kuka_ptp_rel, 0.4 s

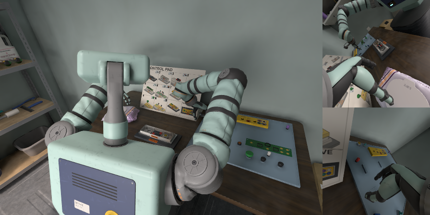R joints 137 45 -117 92 -120 110 -75, 608 -167 818, -1 0 -100, 26 -97 0, 25, tips 13 13 104, 13 66 106, 5 36 62. L joints 141 19 132 77 23 137 -22, 583 307 879, 0 -1 -100, 13 99 -1, 81, tips 13 10 103, 18 -89 104, 3 -90 105. Torso joints 78. Base. Camera -127 -263 1342, 78 34 -52, 35 -93 -9

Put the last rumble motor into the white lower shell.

R: PTP_REL {A1 -6.91, A2 9.52, A3 1.57, A4 -8.49, A5 -3.87, A6 -28.84, A7 -28.01}
R: GRIP(25.6)
